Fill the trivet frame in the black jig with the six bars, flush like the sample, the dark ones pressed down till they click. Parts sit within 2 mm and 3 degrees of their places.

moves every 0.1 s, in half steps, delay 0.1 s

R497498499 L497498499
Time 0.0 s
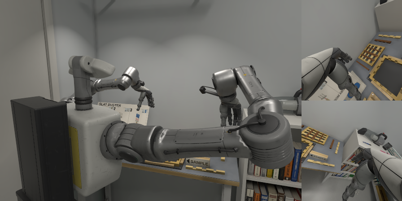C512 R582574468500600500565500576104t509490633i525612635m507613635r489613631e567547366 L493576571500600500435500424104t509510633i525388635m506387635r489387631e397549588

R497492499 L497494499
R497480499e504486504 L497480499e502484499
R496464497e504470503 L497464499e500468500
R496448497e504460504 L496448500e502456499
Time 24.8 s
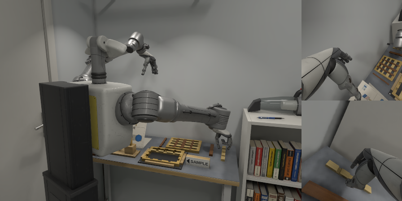C512 R616642567503600499594497465023t514524634i516578635m507547580r489544571e578570492 L500526603500600500435500424104t509510633i525388635m506387635r489387631e406510614

R496510497
R497510499
R499510498
R499510498
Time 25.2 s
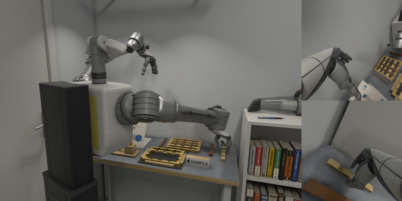C512 R615644567503600499594497465023t514524634i516578635m507547580r489544571e578571492 L500526603500600500435500424104t509510633i525388635m506387635r489387631e406510614

R498510496
R498510496
R499510498
R497510499
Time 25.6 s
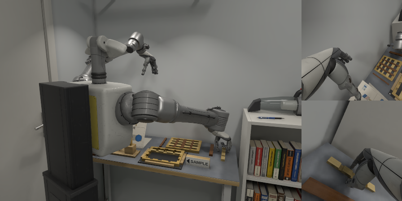C512 R615646567503600499594497465023t514524634i516578635m507547580r489544571e577573492 L500526603500600500435500424104t509510633i525388635m506387635r489387631e406510614

R497510499
R499498498t500500501
Rt500499501
hold
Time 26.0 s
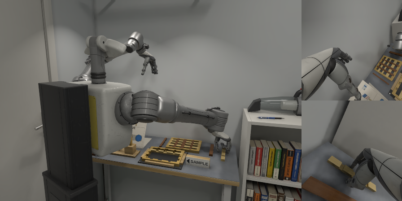C512 R615647567503600499594497465022t514525634i516578635m507547580r489544571e577573493 L499526603500600500435500424104t509510633i525388635m506387635r489387631e406510614

hold
hold
hold
Rt501503500i500497500
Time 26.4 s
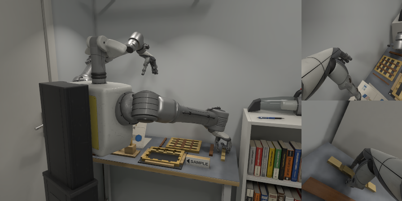C512 R615647567503600499594497465023t514524634i516578635m507547580r489544571e577573493 L500526603500600500435500424104t509510633i525388635m506387635r489387631e406510614

R496500497499500498500t501507500i500494500
Rt502510500i500491500
Rt502511500i500489500
Rt500503499i500497499
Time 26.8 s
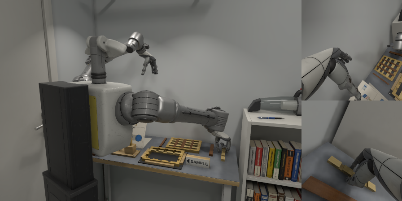C512 R615647567504600499594496465013t515531634i516571635m507547580r489544571e577573493 L500526603500600500435500424104t509510633i525388635m506387635r489387631e406510614

Rt501511497i502489497m500500498r500500498
Rt502520493i503482493m500500496r500500497
Rt503525491i504477492r500500497
Rt502524491i503479492m500500497r500500497
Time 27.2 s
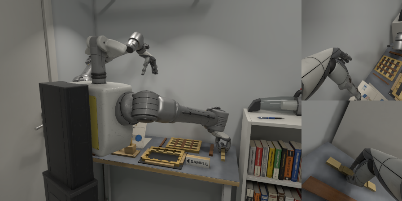C512 R615647567504600499594496465007t516534634i517567634m507548577r489544569e577573493 L500526603500600500435500424104t509510633i525388635m506387635r489387631e406510614

Rt502523492m500500497r500500497
Rt502523492m500500497r500500497
Rt502523492m500500497r500501497
R499486498t502523492m500500497r500501497
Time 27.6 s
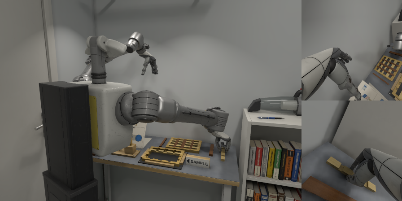C512 R615647567504600499594496465007t516535633i517567635m507548574r489544566e577573493 L500526603500600500435500424104t509510633i525388635m506387635r489387631e406510614

R499466498t502523492m500500497r500501497
R496436497500502500500t502523492m500500497r500501497
R494408496500504500500t502523492m500500497
R474396493500512500500t502523492m500501497r500501498
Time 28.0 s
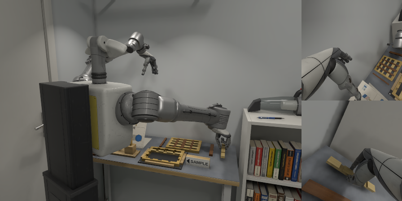C512 R615639567504600499593496464007t516535634i517567635m507548570r489545562e578570492 L500526603500600500435500424104t509510633i525388635m506387635r489387631e406510614

R445404485500526500500t502523492i504478492r500501499e505434515
R417428477498540501500t502523492e496436527
R401456472498550501500t502523492e488444538
R388480469499554503500t502522492e482460540
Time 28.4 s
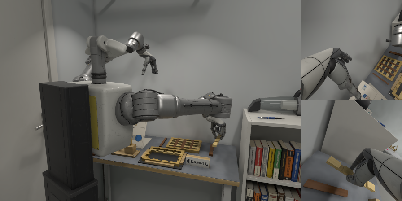C512 R603622563504600499584496446007t516535634i517567635m507549568r489546560e581557492 L500526603500600500435500424104t509510633i525388635m506387635r489387631e406510614

R385494466497556504500t502522492e480472539
R384494464497554504500t502522492e478478540
R383498463496552502500t502522492e480482535
R382498465498552501500t502522492i503478491e480478532
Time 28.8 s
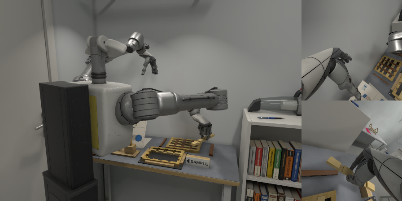C512 R580621557503600498558496419007t516535634i517567635m507549568r489547560e578550498 L500526603500600500435500424104t509510633i525388635m506387635r489387631e406510614

R382500465497552504500t502522492e481480530
R382498465497552504500t502522492e482478527
R381498464497552504500t502522492e481474525 Le503500501
R383500463499552503500t502522492e479468526
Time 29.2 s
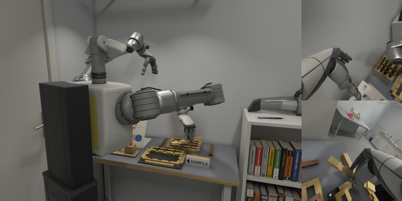C512 R556621550503600497526496404007t516535634i517567635m507549568r489547560e575545503 L500526603500600500435500424104t509510633i525388635m506387635r489387631e406510614

R384502464499554503500t502522492e485478519
R386506465500556504500t502522492
R389514466500558504500t502522492
R406540469500550504500t502522492
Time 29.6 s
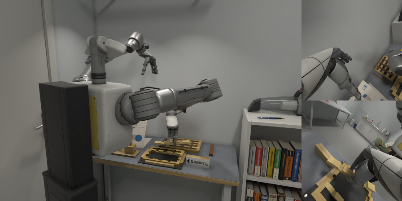C512 R535621545502600497494497400007t516535634i517567635m507549568r489547560e572540507 L500526603500600500435500424104t509510633i525388635m506387635r489387631e406510614

R436568479499534503500t502522492
R464580487499520503500t502522492
R483570493t502522492
R496544496t502522492
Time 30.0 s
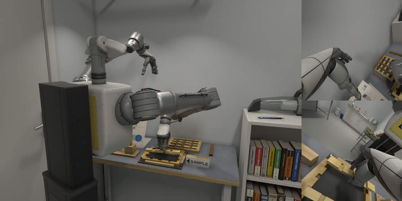C512 R521635541500600496468496405007t516535634i517567635m507549568r489547560e571551508 L500526603500600500435500424104t509510633i525388635m506387635r489387631e406510614

Rt502522492
R499502498t502522492
Rt502522492
R499498498501500502500t502522492
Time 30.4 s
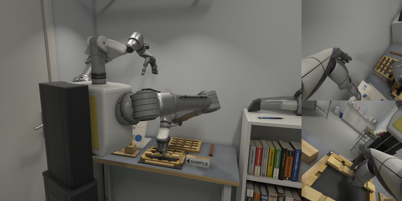C512 R520639540500600496468496405007t516535634i517567635m507549568r489547560e571555508 L500526603500600500435500424104t509510633i525388635m506387635r489387631e406510614

Rt502522492
Rt502522492
Rt502522492
Rt501522492
R501498497t501522492
Rt501522492
Rt501522492
R501500497t501522492
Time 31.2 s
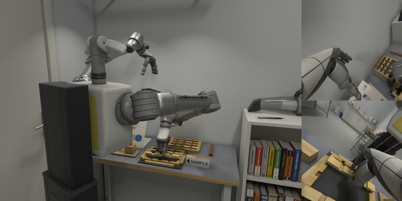C512 R521639540499600496468496405007t516535634i517567635m507549568r489547560e571555507 L500526603500600500435500424104t509510633i525388635m506387635r489387631e406510614

Rt501522492
Rt501522492
R501496497499502498500t501522492
Rt501522492
R500502500499502498500t501522492
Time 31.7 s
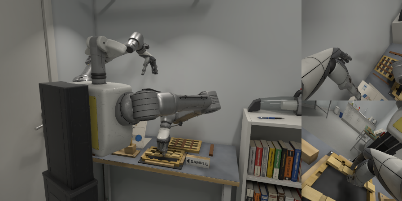C512 R521639540499600496467496406007t516535634i517567635m507549568r489547560e571555507 L500526603500600500435500424104t509510633i525388635m506387635r489387631e406510614

R499508498t501522492
R499510498t501522492
R499508498t501522492
R497504499t501522492
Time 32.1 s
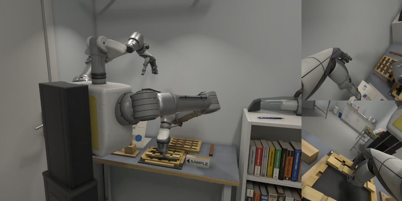C512 R521640540500600495466495406007t516535634i517567635m507549568r489547560e571556508 L500526603500600500435500424104t509510633i525388635m506387635r489387631e406510614

R496504497t501522492
R496506497t501522492
R499508498501500502500t501522492
R501510497502500504500t501522492
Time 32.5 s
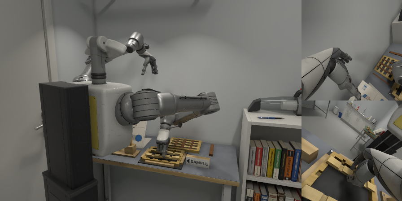C512 R520642541500600495466496406007t516535634i517567635m507549568r489547560e570557508 L500526603500600500435500424104t509510633i525388635m506387635r489387631e406510614

R503510496502500504500t501522492
R503510496502500504500t501522492
R501510497502500504500t501522492
R501508497t501522492
